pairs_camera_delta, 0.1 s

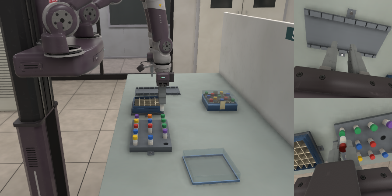R 62 7 1074, 1 94 34, 0 34 -94, 16. L 48 -138 1501, 1 94 35, 100 -1 0, 26. Base. Camera 510, -1 -93 -35

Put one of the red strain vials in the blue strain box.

R: position x=-2 y=-22 z=+62 rotation rx=+0.7 ry=-0.1 rz=+0.0 grip=-16 | L: position x=+0 y=+1 z=+0 rotation rx=+0.3 ry=+0.5 rz=+0.2 | base forward=+0 left=+0 turn_left=+0.0
